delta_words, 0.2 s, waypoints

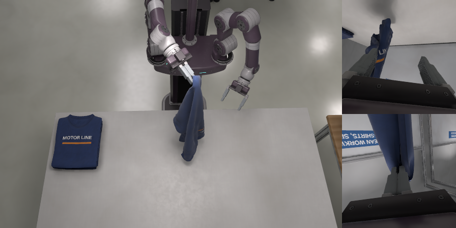R 77 955 603, 57 26 -78, 81 1 59, 5. L 322 1407 733, -43 64 -64, 83 0 -56, 94. Base. Camera 1732, -1 90 43, 100 1 0

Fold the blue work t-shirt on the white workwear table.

R up 27 tipnear 3 cw 1 tipright 2 close 1 L left 1 up 1 away 2 tipnear 1 tipleft 1
